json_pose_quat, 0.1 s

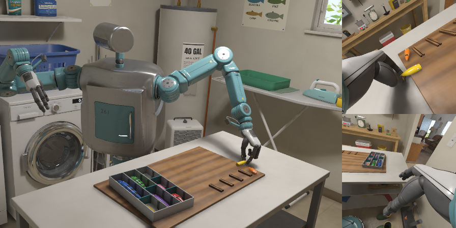R 438 -171 241, -24 41 -88, 87 50 0, 96, tips 15 -12 123, 21 106 124, 4 106 125. L 169 632 22, 22 -14 -97, -51 -86 1, 0, tips 15 -36 124, 16 -54 125, 7 -44 71. Base. Camera 1654 615 674, -93 -21 -31, -24 97 7
{"right": {"position": [0.438, -0.171, 0.241], "rotation": [0.211, -0.486, -0.839, -0.120], "gripper": 0.096, "thumb": [0.015, -0.012, 0.123], "index": [0.021, 0.106, 0.124], "middle": [0.004, 0.106, 0.125]}, "left": {"position": [0.169, 0.632, 0.022], "rotation": [0.037, 0.956, -0.263, 0.124], "gripper": 0.000, "thumb": [0.015, -0.036, 0.124], "index": [0.016, -0.054, 0.125], "middle": [0.007, -0.044, 0.071]}, "base": [0.000, 0.000, 0.000]}

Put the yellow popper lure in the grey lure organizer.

{"left": {"position": [0.169, 0.632, 0.027], "thumb": [0.016, -0.043, 0.122], "index": [0.017, -0.047, 0.123], "middle": [0.007, -0.044, 0.069]}}
